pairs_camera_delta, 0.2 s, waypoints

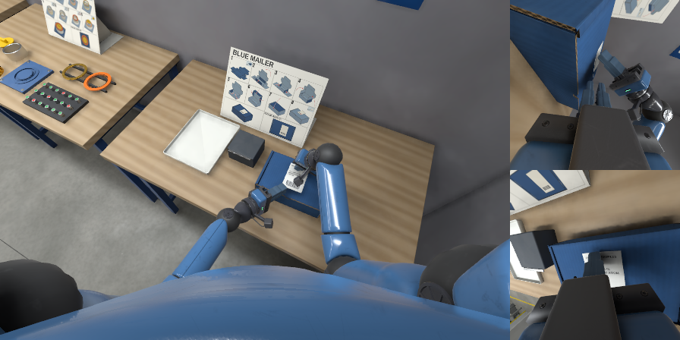R 164 -13 899, -20 12 97, 86 51 12, 0. L 95 68 842, 80 -39 45, 10 -66 -74, 9. Base. Head -2 61. Camera 877, 0 -48 -88

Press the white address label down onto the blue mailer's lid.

R: position x=-3 y=+0 z=-12 rotation rx=-0.4 ry=+0.1 rz=-0.1 grip=+1 | L: position x=-45 y=-6 z=-3 rotation rx=+0.0 ry=+0.1 rz=+0.0 grip=+1 | base forward=+0 left=+0 turn_left=+0.0 | head pan=-0.1 tilt=+0.0
